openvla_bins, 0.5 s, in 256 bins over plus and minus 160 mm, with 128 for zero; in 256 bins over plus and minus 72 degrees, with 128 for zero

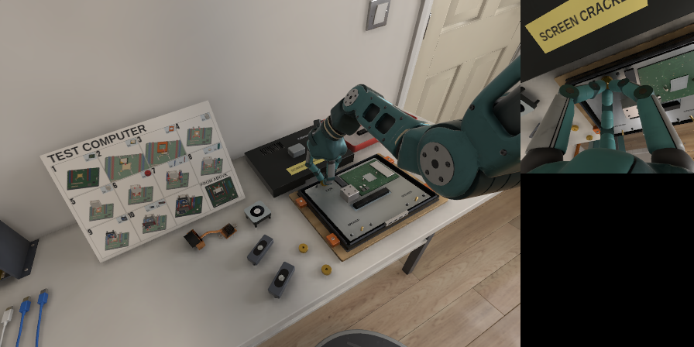R 183 11 706, 13 74 66, 90 19 -39, 6, tips 0 -11 152, 10 6 153, -10 6 153. Base. Camera 559, -13 -73 -67

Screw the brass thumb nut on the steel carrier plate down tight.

127 128 128 116 56 63 10 128 128 128 128 128 128 128 128 128 128 128 128
